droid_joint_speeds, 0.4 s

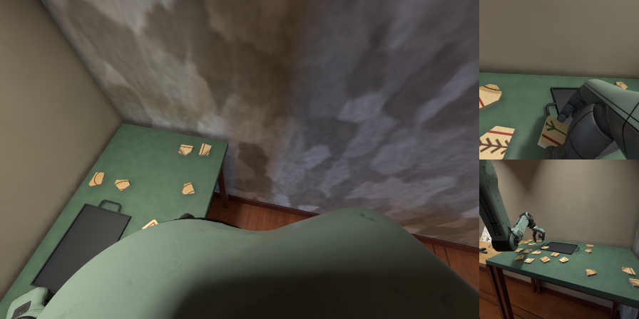R joints -63 11 101 -25 -87 63, 394 454 69, -6 19 -98, 100 -2 -6, 30, tips 19 22 148, 19 88 150, 8 54 76, -13 51 68. Torso joints 744. Base. Camera 84 -43 850, 41 -33 -85, -62 -78 0

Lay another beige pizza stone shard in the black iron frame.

[0.07, 0.24, -0.35, -0.32, -0.53, 1.10, 0.87, 0.000, 0.000, 0.000, 0.000, 0.000, 0.000, 0.000, 0.000, 0.000, 0.000, 0.000, 0.000, 0.000, 0.000, 0.000, 0.000]
